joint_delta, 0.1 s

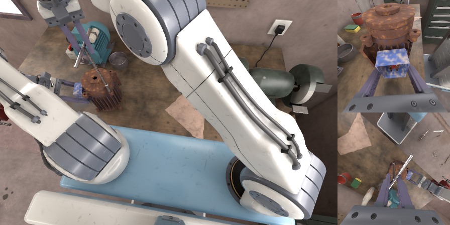R joints -61 49 44 0 88 27, 553 292 378, 0 1 -100, -56 83 0, 18. L joints 63 75 75 34 78 21, 563 438 88, 23 -77 -60, -96 -29 0, 62. Torso joints 904. Camera 222 -9 726, 43 8 -90, 16 -99 -1

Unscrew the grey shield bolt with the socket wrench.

R499494513499489131482 L498501495494506500489
